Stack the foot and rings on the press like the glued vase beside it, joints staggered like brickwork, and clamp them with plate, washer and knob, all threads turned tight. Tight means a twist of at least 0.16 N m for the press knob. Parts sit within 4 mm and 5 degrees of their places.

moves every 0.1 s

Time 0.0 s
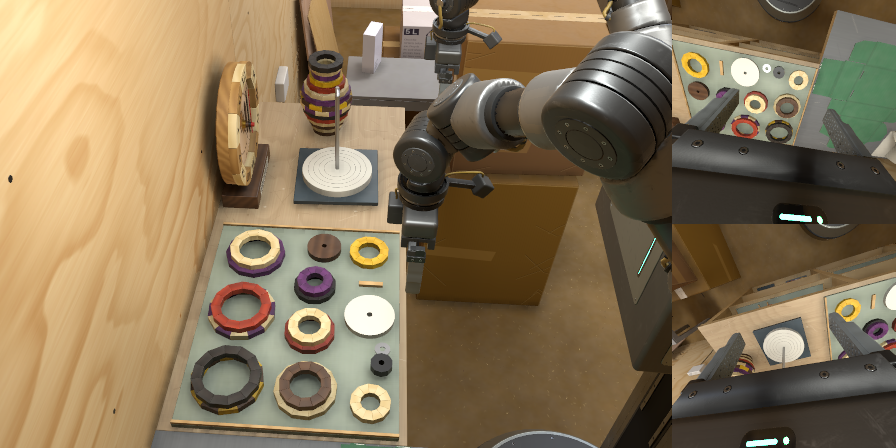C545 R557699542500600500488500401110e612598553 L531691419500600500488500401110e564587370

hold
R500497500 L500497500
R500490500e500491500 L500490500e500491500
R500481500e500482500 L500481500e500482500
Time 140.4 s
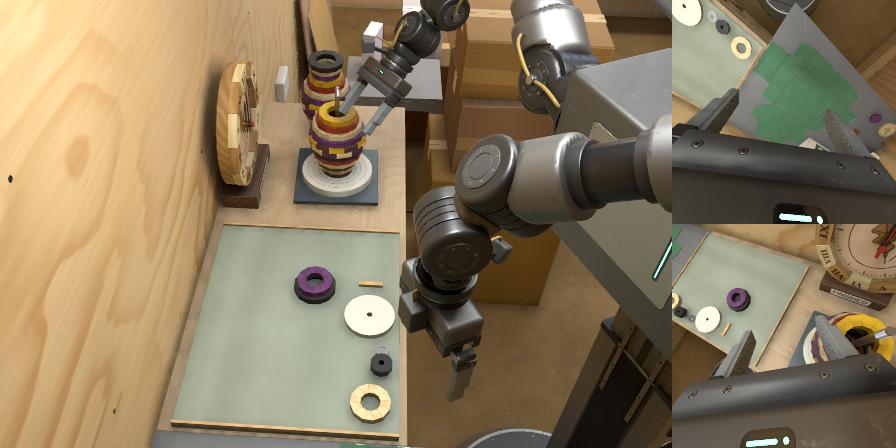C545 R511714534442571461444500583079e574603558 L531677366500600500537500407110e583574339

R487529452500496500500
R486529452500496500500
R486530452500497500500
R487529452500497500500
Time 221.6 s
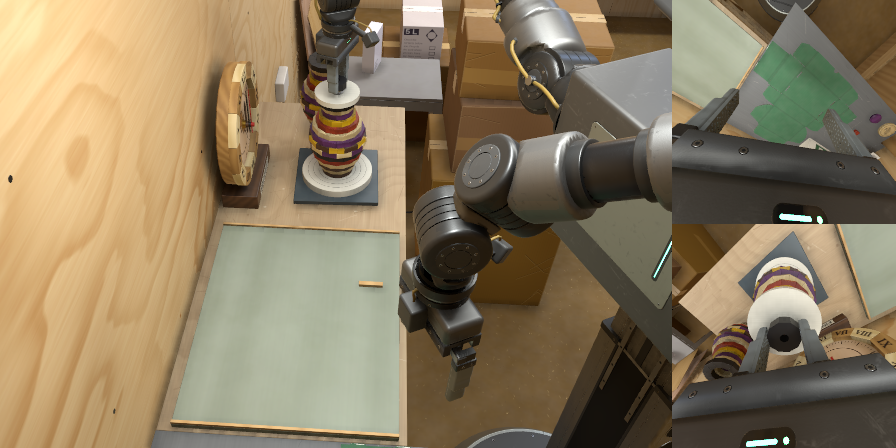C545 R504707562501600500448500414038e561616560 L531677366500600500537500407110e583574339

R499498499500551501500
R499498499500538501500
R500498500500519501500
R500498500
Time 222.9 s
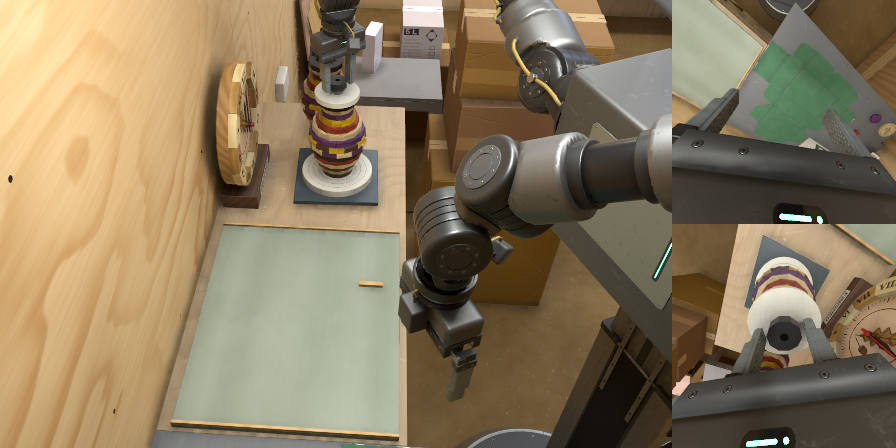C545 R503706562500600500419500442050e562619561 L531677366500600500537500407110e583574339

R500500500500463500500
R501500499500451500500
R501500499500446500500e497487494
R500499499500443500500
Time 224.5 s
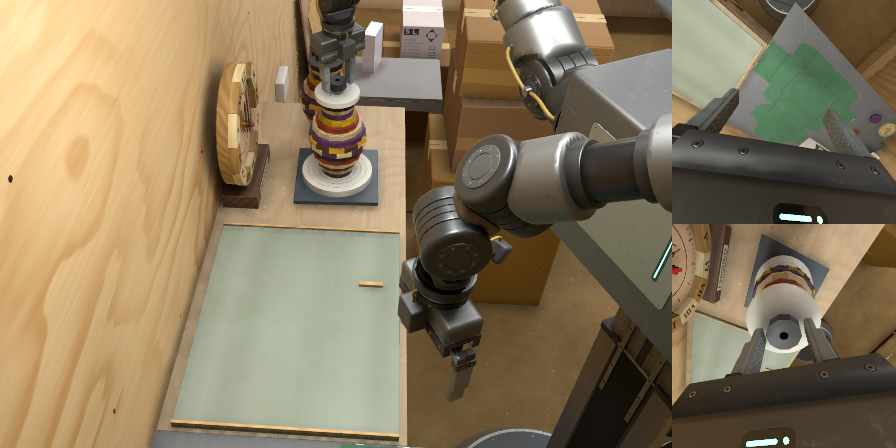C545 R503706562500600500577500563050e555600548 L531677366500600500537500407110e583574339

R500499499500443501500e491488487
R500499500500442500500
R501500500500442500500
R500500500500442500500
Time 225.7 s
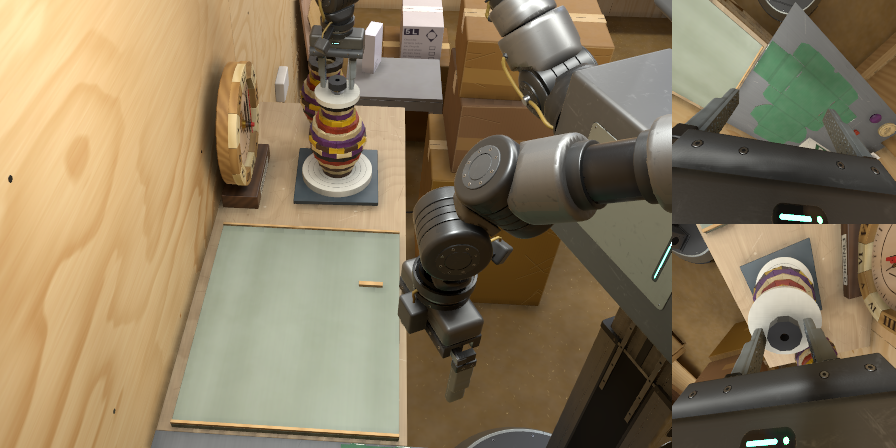C545 R503706562500600500400500508050e542591533 L531677366500600500537500407110e583574339

R501501500500493501500
R501501500500517500500e501501502
R501500500500536500494
R500500499500549500500
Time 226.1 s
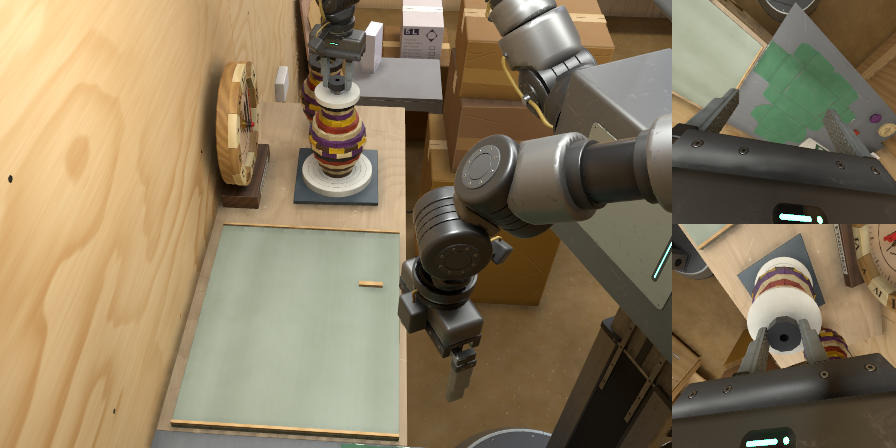C545 R503707562500600500407500538039e543591534 L531677366500600500537500407110e583574339

R501500499500555500494
R501500500500558500500
R502500499500559500500
R502500499500559500500
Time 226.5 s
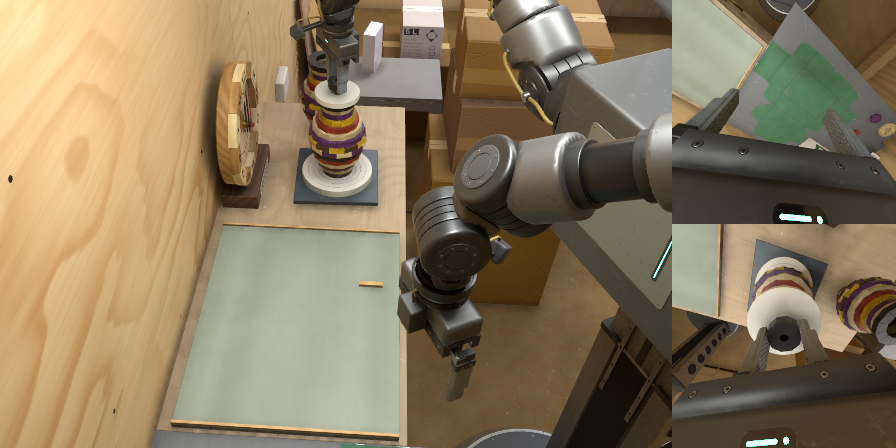C545 R503707562500600500465500594038e547593539 L531677366500600500537500407110e583574339

R502500499499558500500
R502500499499558500500
R502499499500558500500
R502499498500558500500e508508511
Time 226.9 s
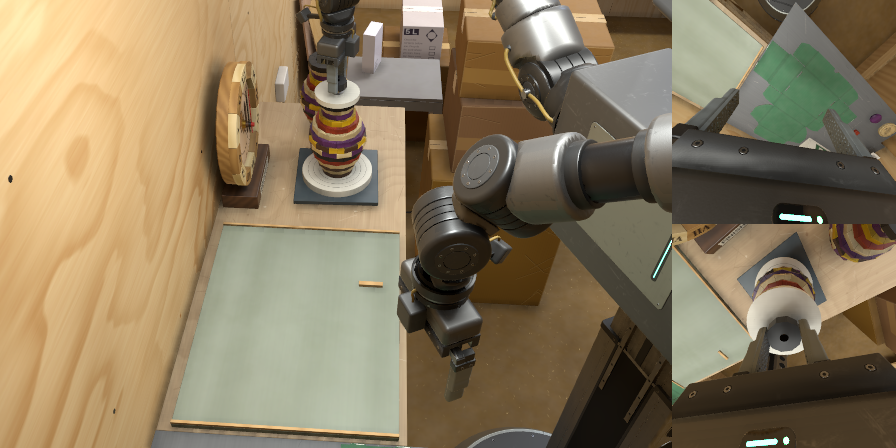C545 R503707562500600500545500589038e552597545 L531677366500600500537500407110e583574339

R502499498499557500500
R502499498500558500500
R502499498500558500500
R502499498500558500500
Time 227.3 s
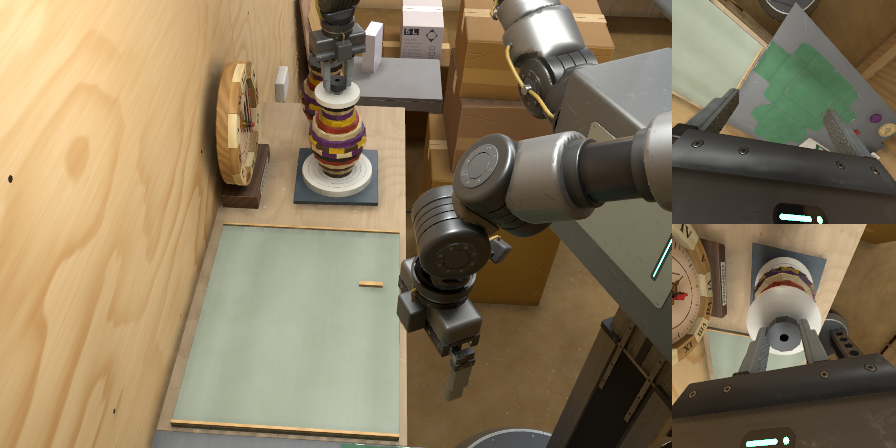C545 R503707562500600500596500527038e555601550 L531677366500600500537500407110e583574339

R501499497500558500500
R501499497500558500500
R501499497500558500500e506512509
R501499498500558500500
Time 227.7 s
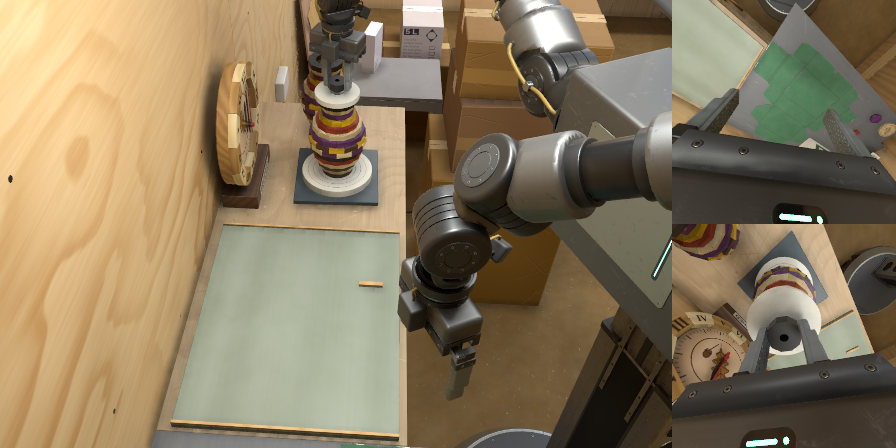C545 R503707562500600500585500447038e558606554 L531677367500600500537500407110e583574339

R501499498500558500500
R500499498500558500500
R500499498500558500500
R500499498500558500500e504511506
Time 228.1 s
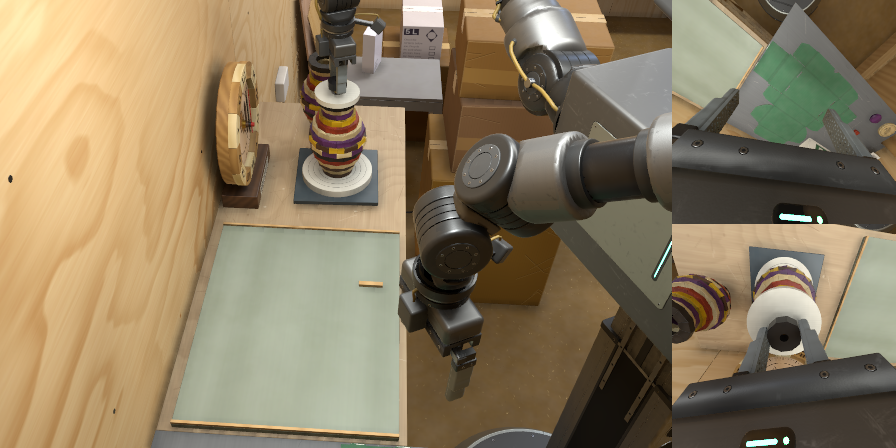C545 R504707562500600500518500402038e560612558 L531677366500600500537500407110e583574339

R500499498500558500500
R500499499500558500500
R500499499500557500500
R500499499500553500500
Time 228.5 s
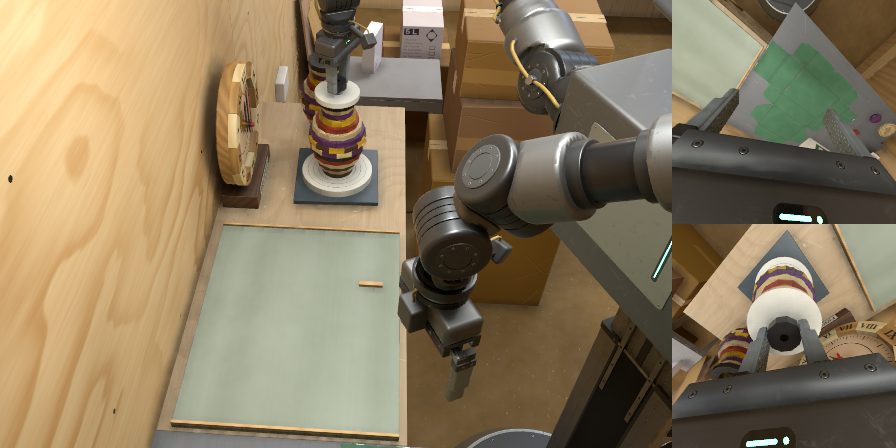C545 R503707562500600500441500419039e562617560 L531677366500600500537500407110e583574339

R500498499500547500500
R501500499500489500500
R501500499500472500494
hold
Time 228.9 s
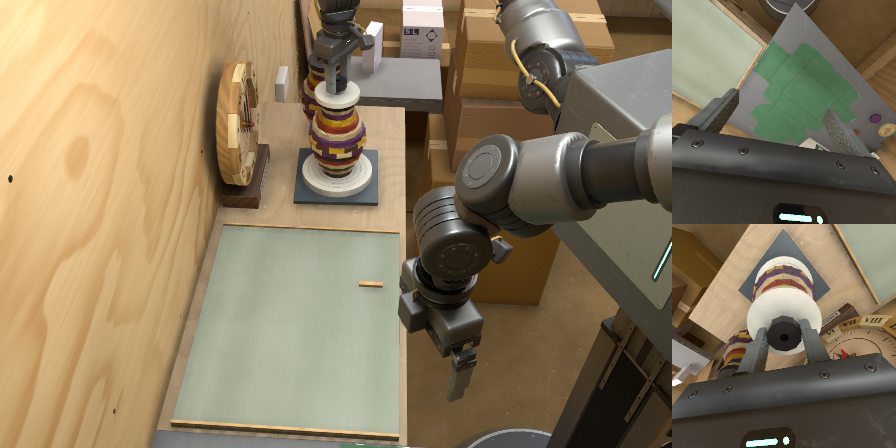C545 R503707562500600500443500418041e562618561 L531677366500600500537500407110e583574339

R500500499500501500494
hold
R501500499500502500500
R501500499500507500500
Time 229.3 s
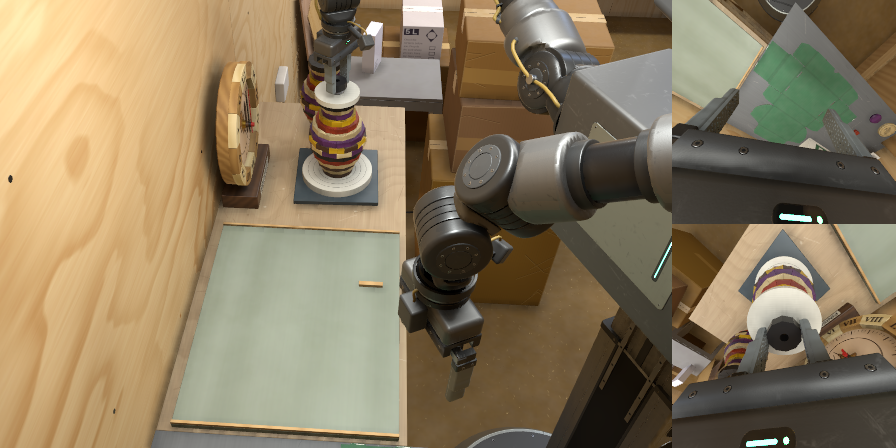C545 R503707562500600500441500419041e562618561 L531677366500600500537500407110e583574339

R501500499500512500500
R501500499500514500500
R501500499500515500500
R501500499500515500500
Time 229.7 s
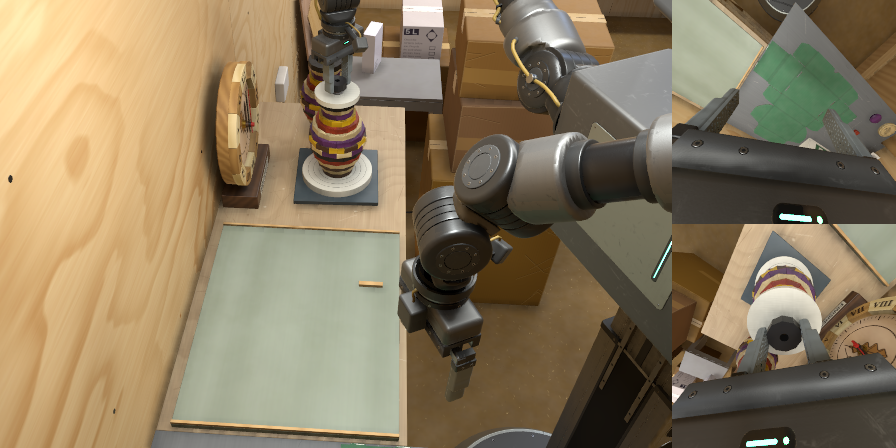C545 R503707562500600500427500431041e562619561 L531677366500600500537500407110e583574339

R501500499500513500500
R501500499500509500500
hold
R500499499500500500500
hold
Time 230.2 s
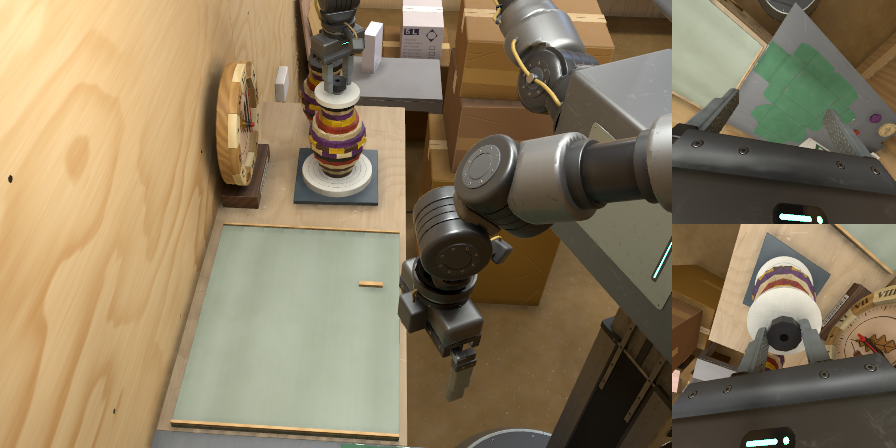C545 R503707562500600500422500437041e562620561 L531677366500600500537500407110e583574339

hold
hold
hold
R501499500500500500513
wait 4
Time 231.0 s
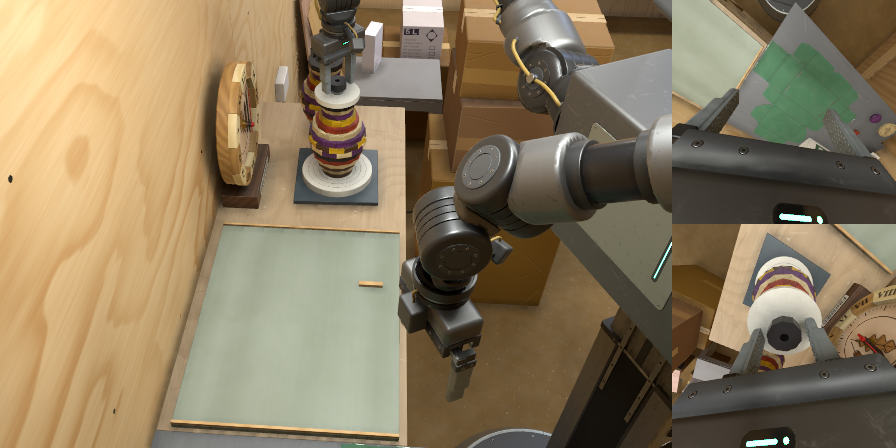C545 R504707562500600500422500437054e562619561 L531677366500600500537500407110e583574339

R500493500e500491497
R500484499e501481493
R501469498e504473490
R503455496500499500536e507462485
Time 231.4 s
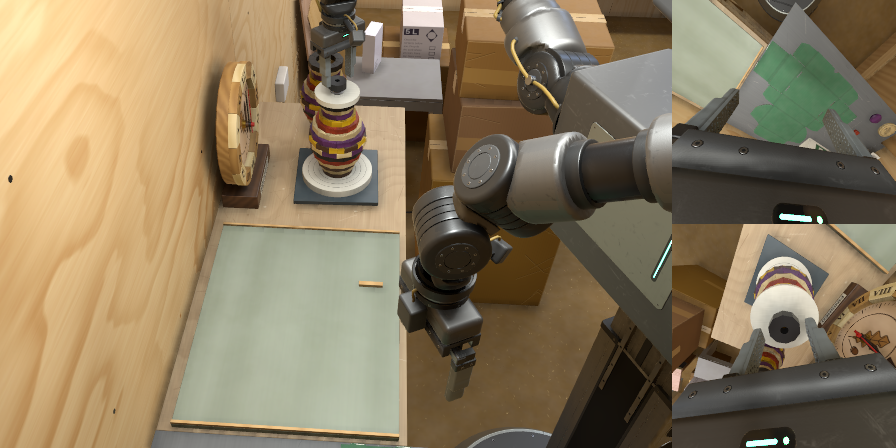C545 R504700562500600500422500438054e563613559 L531677366500600500537500407110e583574339

R509448491e513458483
R515448485500500500500e518457481
R520453481e523460481
R521457480e525465482
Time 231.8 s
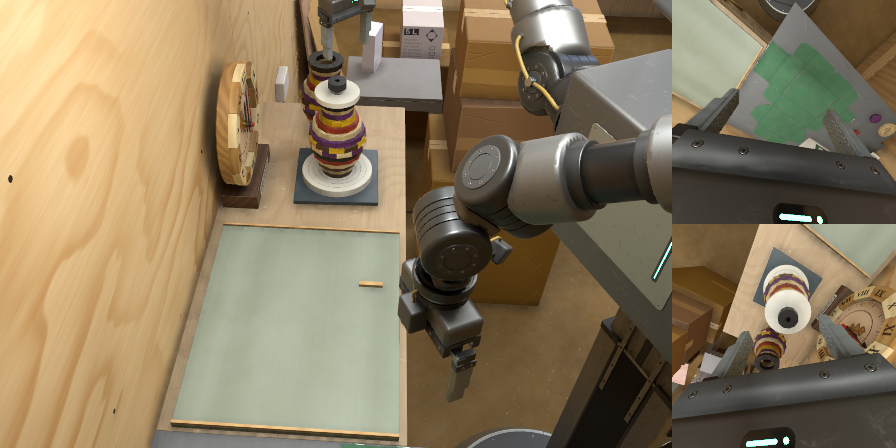C545 R509679556500600501422500437090e570595551 L531677366500600500537500407110e583574339

R518468483
R512478489
R505490495
hold
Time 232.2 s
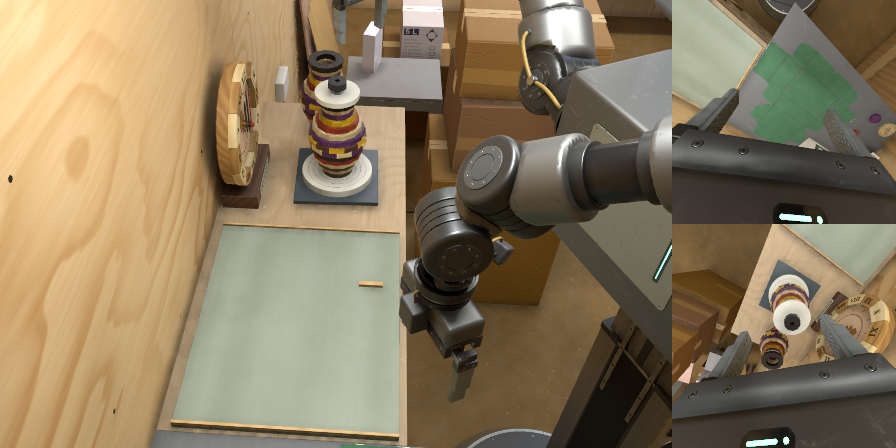C545 R514669551500600501422500437090e577588547 L531677366500600500537500407110e583574339

hold
hold
hold
hold
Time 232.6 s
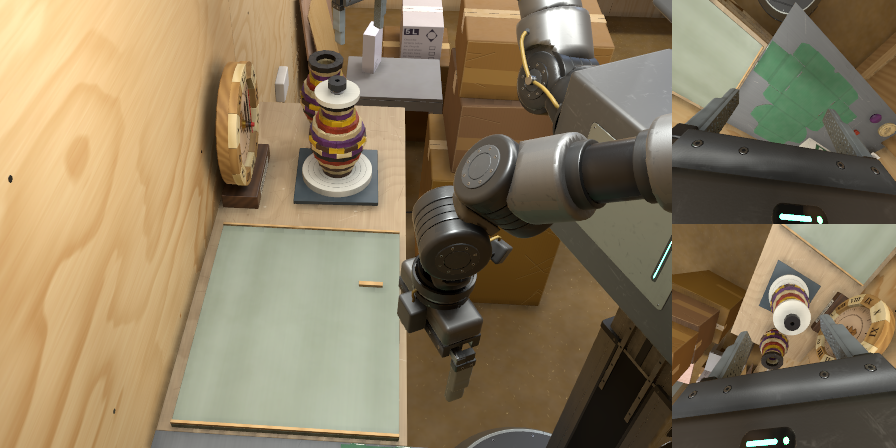C545 R514669551500600500422500437090e576588548 L531677366500600500537500407110e583574339

R501499499
R501500499
hold
hold
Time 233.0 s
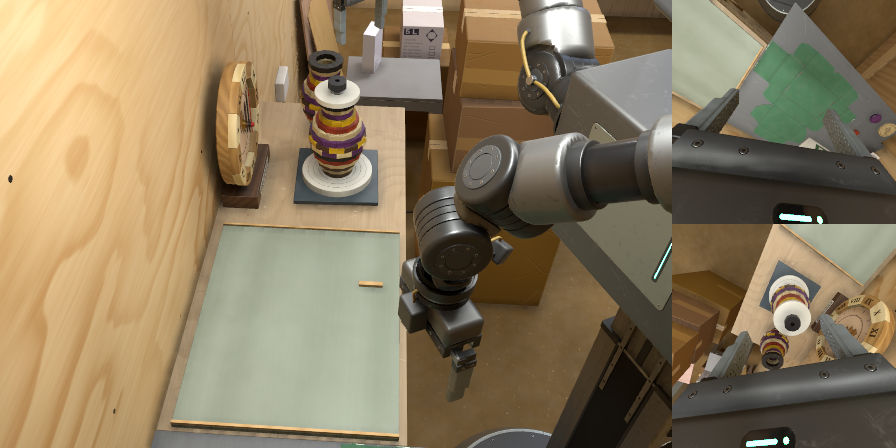C545 R514669551500600500422500437090e577588548 L531677366500600500537500407110e583574339

hold
hold
hold
hold
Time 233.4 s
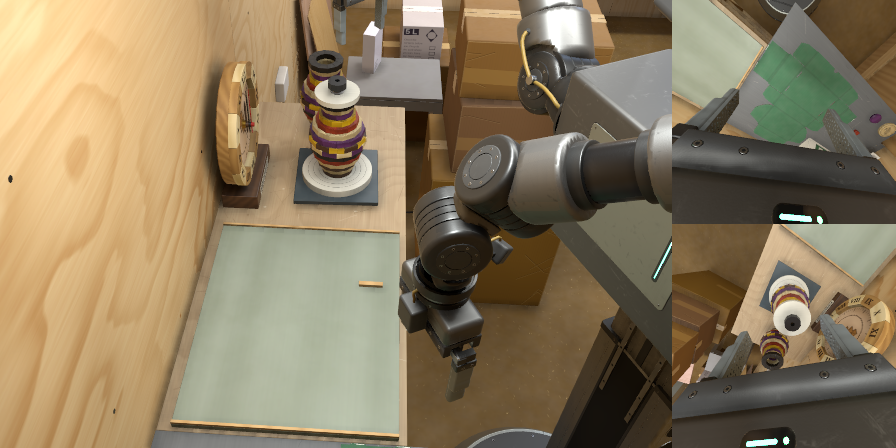C545 R514669551500600500422500437090e577589548 L531677366500600500537500407110e583574339

hold
hold
hold
hold
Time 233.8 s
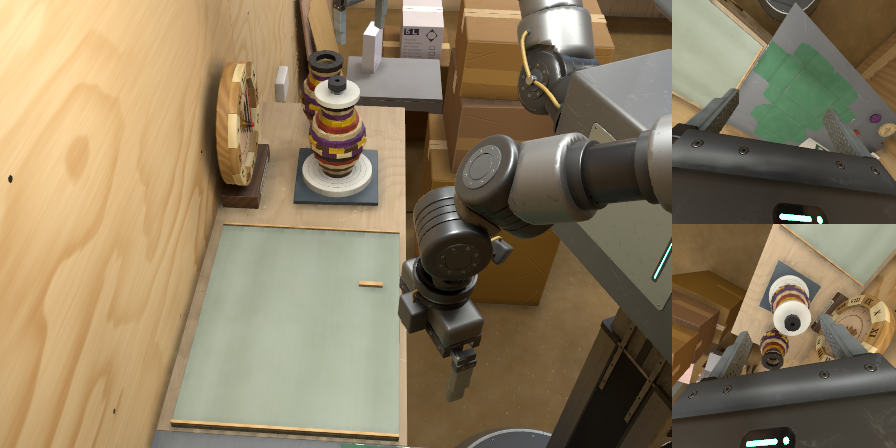C545 R514669551500600500422500437090e577589548 L531677366500600500537500407110e583574339

done
